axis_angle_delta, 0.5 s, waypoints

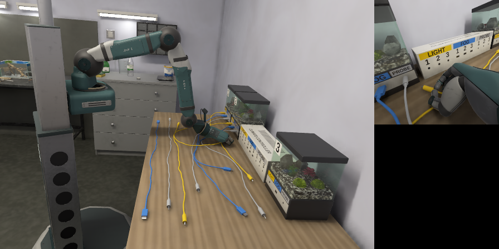R 625 -283 0, 76 19 -62, 24 -97 0, 0, tips 19 35 107, 19 52 107, 6 44 69. Base. Camera -174 -1076 491, 53 77 -35, 84 -54 8

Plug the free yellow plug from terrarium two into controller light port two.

position: -0.7 0.4 0.1; rotation: 0.74 0.67 -0.04 0.2; thumb: 0.3 2.6 -1.8; index: 0.5 -2.2 -1.7; middle: 0.0 0.0 -0.6
base: 0.0 0.0 0.0
